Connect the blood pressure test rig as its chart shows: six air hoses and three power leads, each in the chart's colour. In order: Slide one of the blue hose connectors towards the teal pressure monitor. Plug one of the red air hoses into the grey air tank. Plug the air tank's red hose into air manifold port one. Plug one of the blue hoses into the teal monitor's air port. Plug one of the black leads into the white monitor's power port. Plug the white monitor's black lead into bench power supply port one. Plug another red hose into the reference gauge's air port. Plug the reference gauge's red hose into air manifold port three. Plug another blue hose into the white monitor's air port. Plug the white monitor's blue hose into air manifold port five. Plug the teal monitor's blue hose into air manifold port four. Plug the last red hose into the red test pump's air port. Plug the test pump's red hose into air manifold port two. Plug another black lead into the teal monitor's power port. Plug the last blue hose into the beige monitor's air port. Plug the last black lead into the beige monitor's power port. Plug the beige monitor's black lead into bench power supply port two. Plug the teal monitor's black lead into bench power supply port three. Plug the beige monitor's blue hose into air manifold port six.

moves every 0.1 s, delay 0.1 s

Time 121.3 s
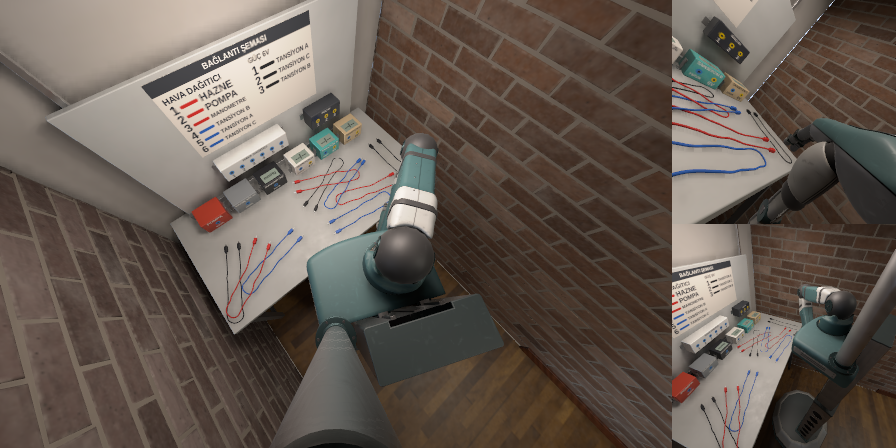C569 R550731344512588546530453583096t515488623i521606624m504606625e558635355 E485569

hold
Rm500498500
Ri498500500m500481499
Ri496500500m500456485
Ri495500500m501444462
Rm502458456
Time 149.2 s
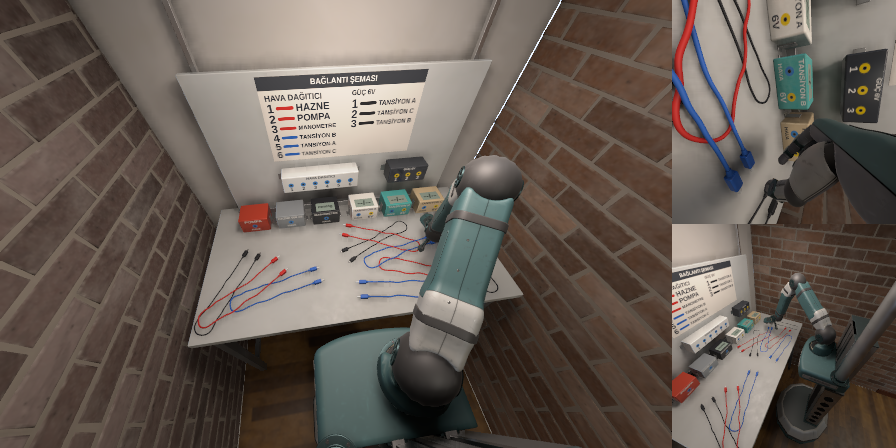C550 R606695401563576518472500596015t515525624i516568625m506544574e568574330 E493550

R509521505501501500500
R505518503
R502513502
R500509501
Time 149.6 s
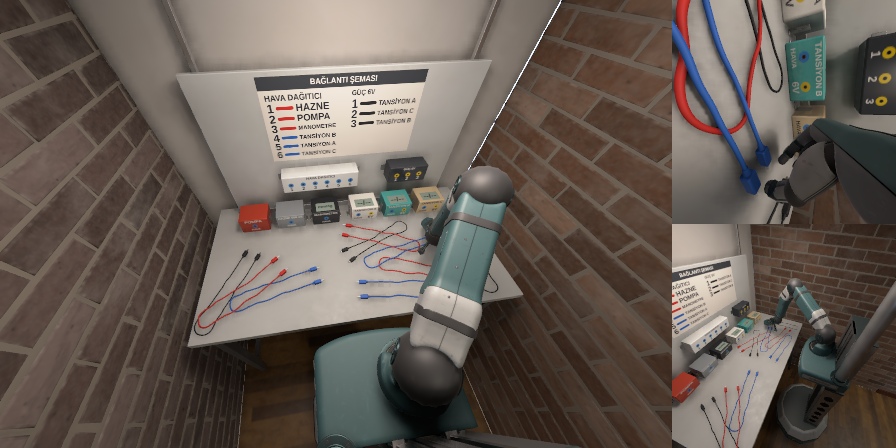C550 R609703403563576517474500596016t515525624i516568625m506544574e571581334 E493550

R497505499
R494502497500499500500
R491502496
R489501496500498500500
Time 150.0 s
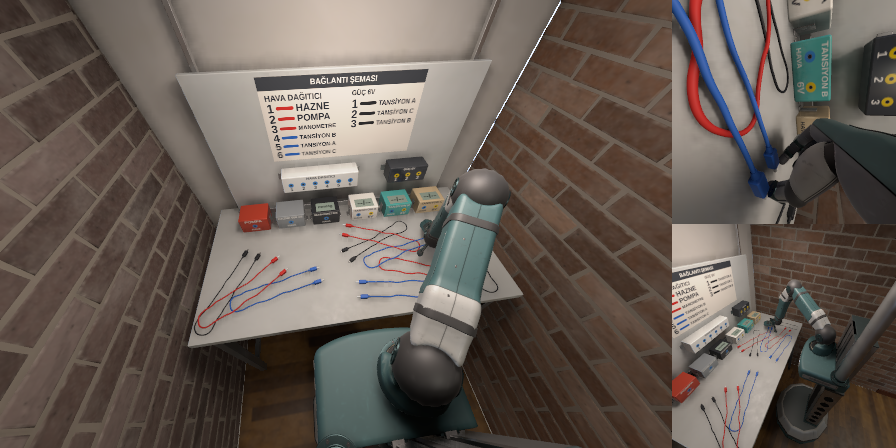C550 R608705403563576518473500596016t514525624i515568625m506544574e570582335 E493550

R488501496i500501501
R489501496500498500500
R489501495
R489501495499498500500t502500500
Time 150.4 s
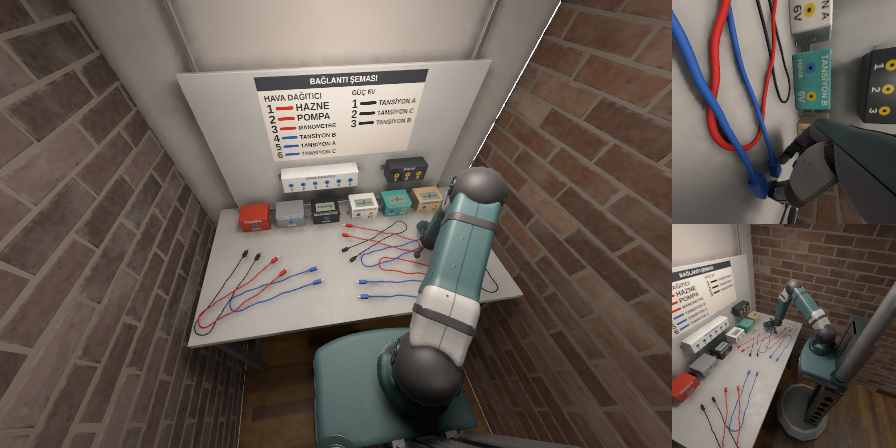C550 R603705401563575520471499596016t514525624i515569626m506544574e568581335 E493550

R491502496
Ri500499500
hold
hold
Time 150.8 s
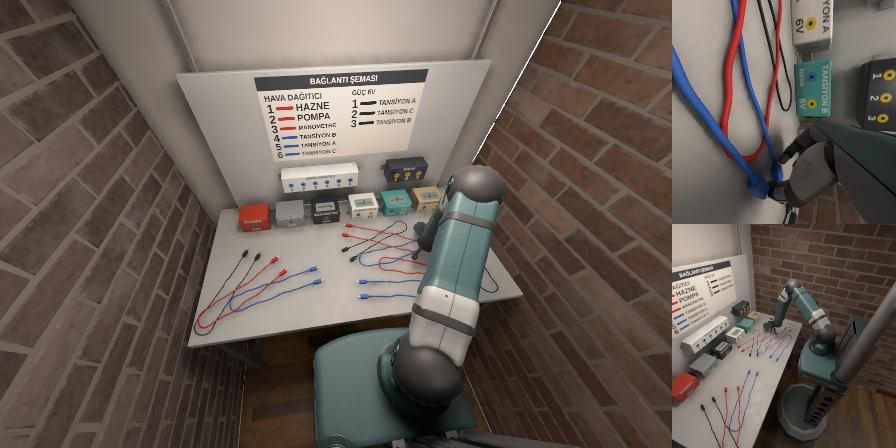C550 R601705400563575520469500595016t515525624i515570626m506544574e568580335 E493550

Rt501504500i501493499
hold
hold
Rt501504500i501494500
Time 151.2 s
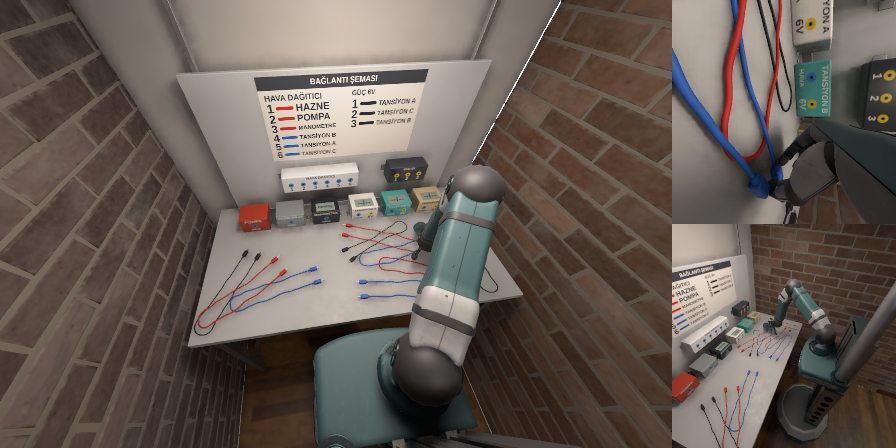C550 R601705400563575520469500595012t514528624i515566625m506544574e568580335 E493550

Rt501504500
Ri501494500
Rt500504500i501492499
R501502499t500504500i501492499
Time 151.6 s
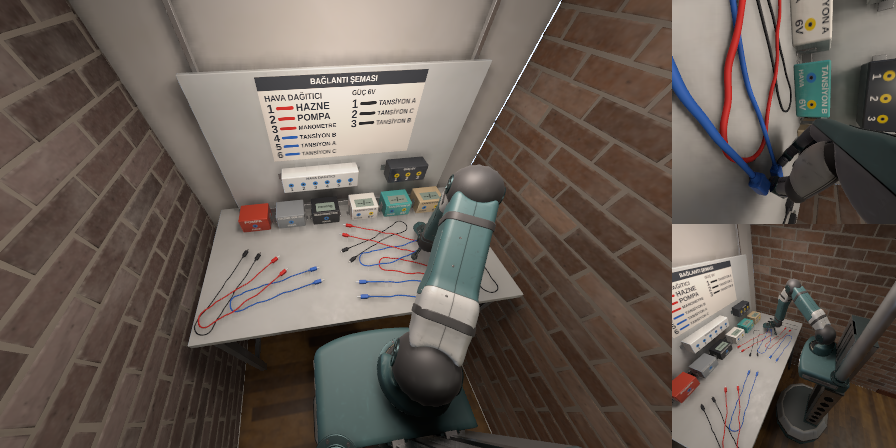C550 R600705400562575521469500595007t515531624i515563626m506544574e568580335 E493550

Rt500504500i501492499
Rt500504500i501493499
Rt500504499i501493498
Rt501511496i502486495m500500498
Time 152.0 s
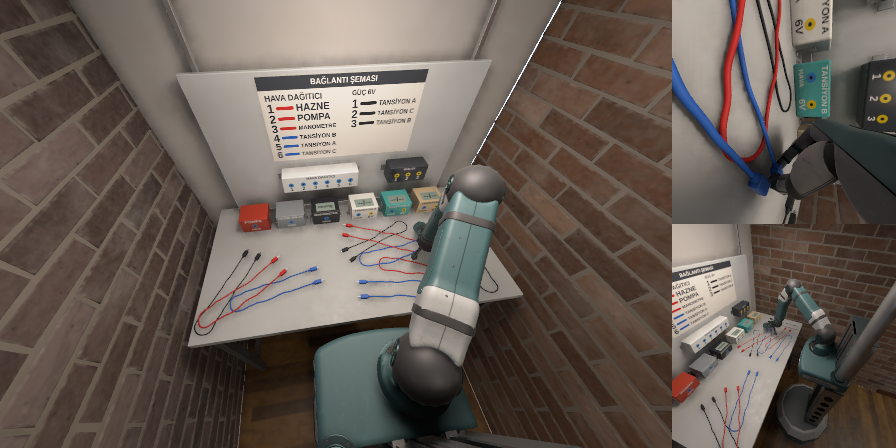C550 R601705400563575521469500595003t515534625i515560626m506544574e568580335 E493550

Rt502518493i504479491m500500497
Rt502519493i504479491m500500497
Rt502519493i504478491m500500497
Rm500500497
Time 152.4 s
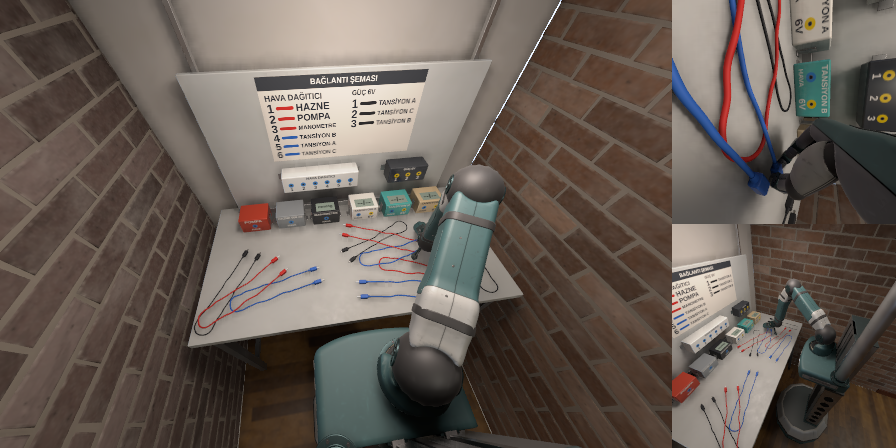C550 R601705400563575521469499595001t515535624i516558626m507544571e568580335 E493550

Rm500500497
R499503499m500500497
hold
Rm500500497
hold
Rm500500497
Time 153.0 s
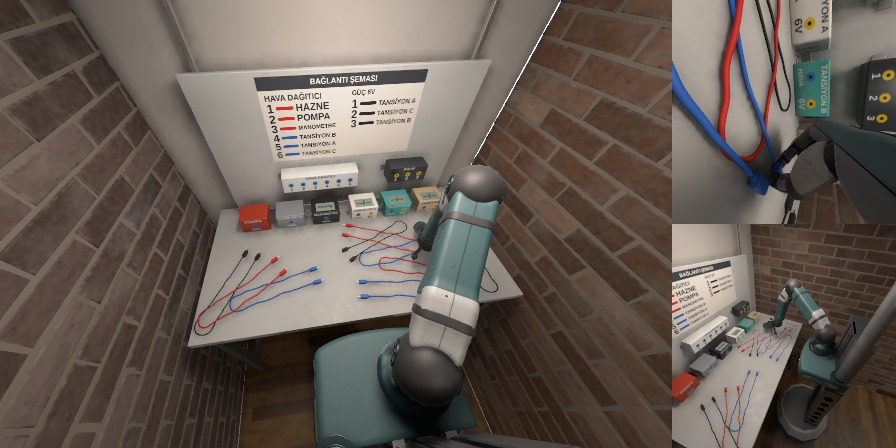C550 R601705400563575521469499595001t515535624i517558626m507544565e568580335 E493550

hold
hold
R495500497t503519493m500501499
R490497496499499500500
R483494494500497500500
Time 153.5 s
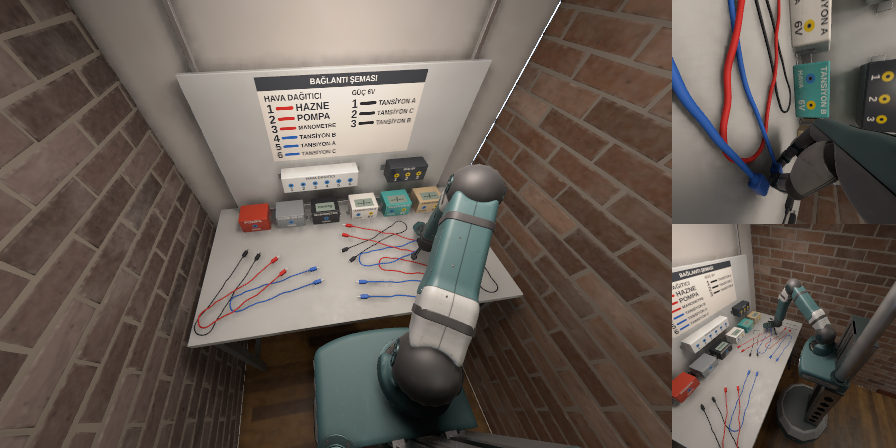C550 R599704399562576521468500595001t515535624i518558626m507545563e567579334 E493550

R478493493500496500500t502513496i501485494
R476496492499496500500t502508498i500490497
R476498492500496500500
R474500493500496500500
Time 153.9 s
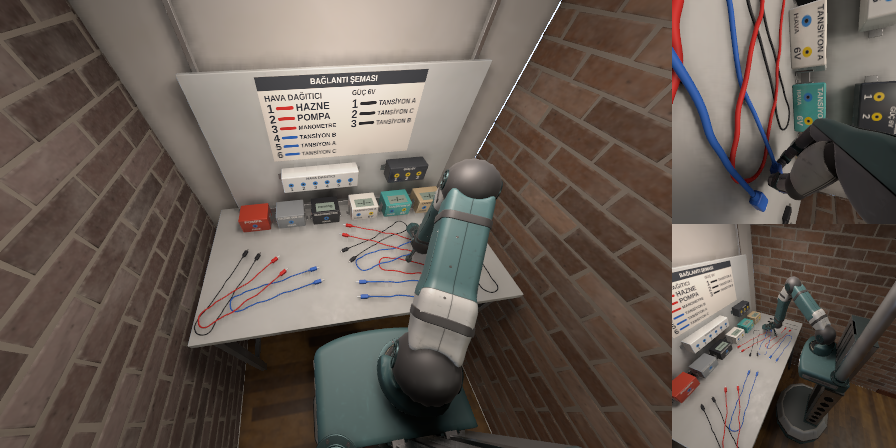C550 R589702396561575524463500593002t516534624i516558626m507545563e562575334 E493550

R474500493500495500500
R473500494500495500500
R474500494500495500500
R474501495500495500500
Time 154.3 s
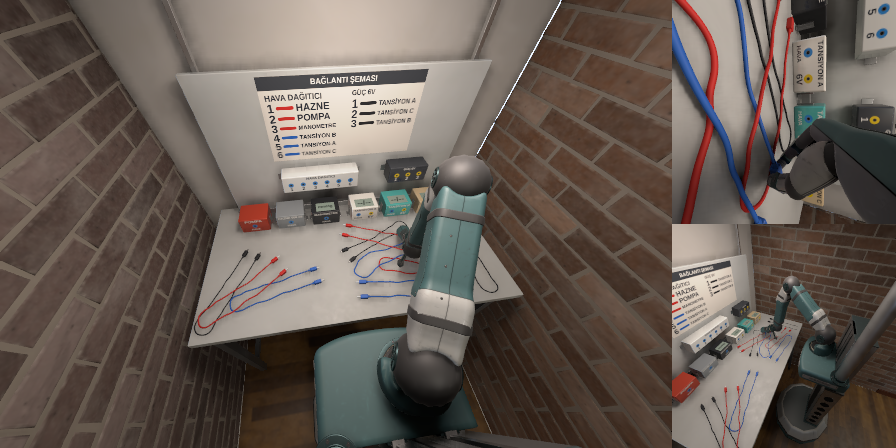C550 R578702394559575529456500590002t516534624i516558626m507545563e557574334 E493550

R473502495500495501500
R473503496500495501500
R475505496499495500500
R482506497500496500500
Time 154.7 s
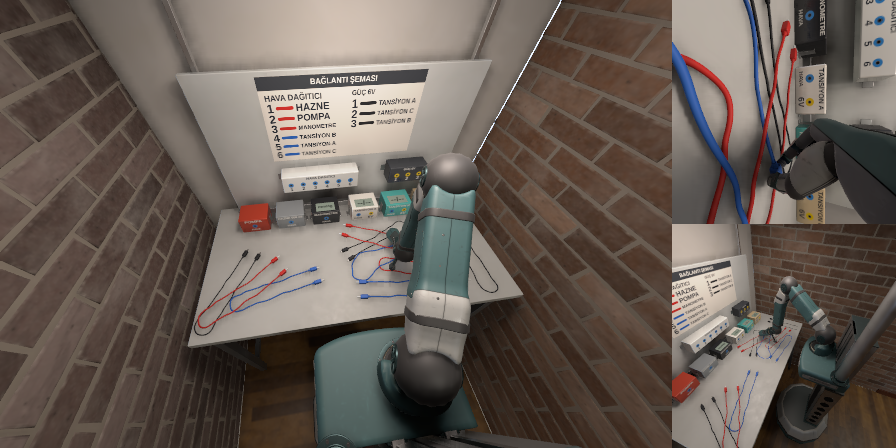C550 R567703392557576533450500586002t516534624i516558626m507545563e552574336 E493550

R489506498500497500500
R494504499
R497502500t501511497i501489496
R498502500t502513496i502487495
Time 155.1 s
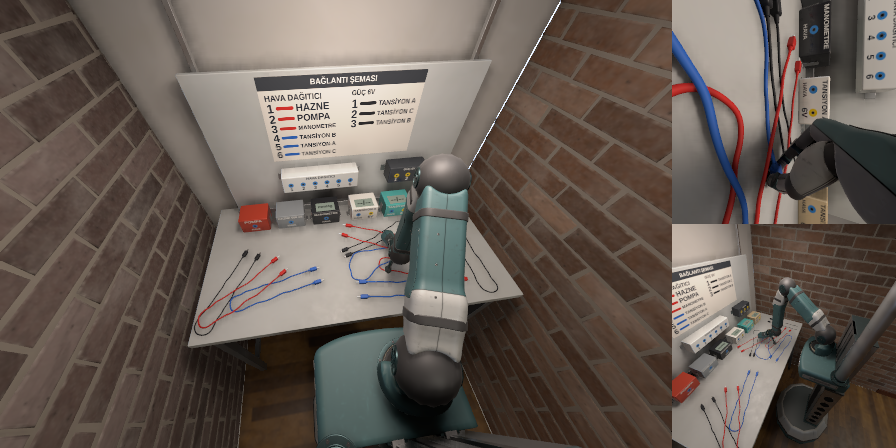C550 R564705392556575535448500585002t516534624i516558626m507545563e550575337 E493550

Rt502515495i502485495
Rt503517494i503484494
Rt503519493i503482493
Rt503521492i504480491
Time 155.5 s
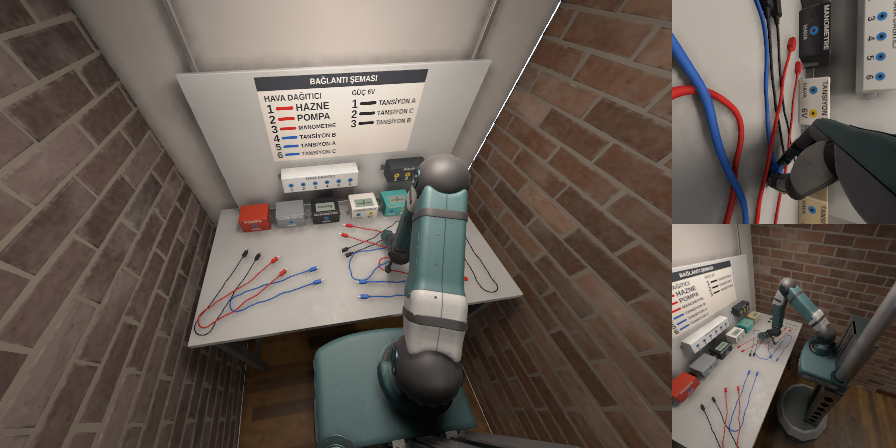C550 R564705392556575535447500585002t516534624i516558626m507545563e550575337 E493550

hold
hold
Rt502520492
hold
